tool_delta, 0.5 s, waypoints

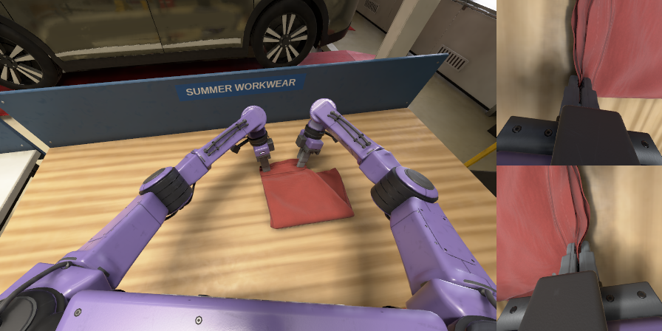R 202 624 459, -20 93 -30, -18 26 95, 7. L 68 623 439, 25 94 -23, 12 -27 -96, 7. Base. Head 3 54. Camera 1471, 0 81 58, 100 0 0

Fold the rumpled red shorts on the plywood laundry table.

R499500499500500500523 L499499500500500500523 B500500501
